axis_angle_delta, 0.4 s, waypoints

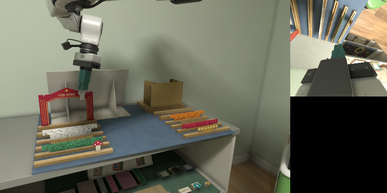R 632 187 254, -2 25 -97, -100 -9 0, 2. Base. Camera -15 637 427, 59 -76 -26, -78 -62 3

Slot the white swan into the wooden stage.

position: 1.2 -11.7 1.2; rotation: -0.01 0.01 1.00 26.2; gripper: 0.0
base: 0.0 0.0 0.0
